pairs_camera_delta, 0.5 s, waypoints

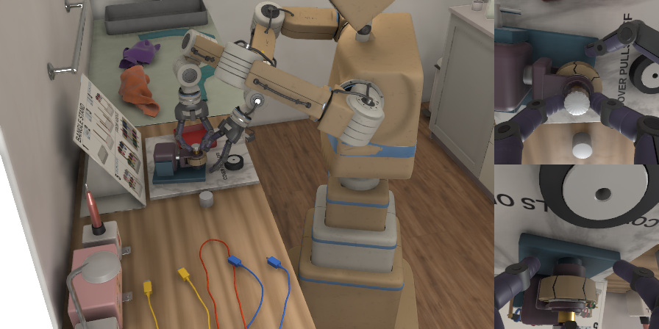R -116 -12 1508, -60 76 25, 36 53 -77, 70, tips 0 -44 146, 0 43 146. L -149 -55 1472, 4 81 58, 98 -15 14, 21, tips 0 19 146, 0 -18 147. Base. Camera 1711, -4 -81 -58

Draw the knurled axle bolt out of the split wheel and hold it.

R: position x=+0 y=+0 z=+0 grip=+1 thumb thumb_x=+0 thumb_y=+0 thumb_z=+0 index index_x=+0 index_y=+1 index_z=+0 | L: position x=+0 y=-1 z=+0 rotation rx=+0.0 ry=+0.5 rz=+0.3 grip=+8 thumb thumb_x=+0 thumb_y=+3 thumb_z=+0 index index_x=+0 index_y=-4 index_z=-1 | base forward=+0 left=+0 turn_left=+0.0
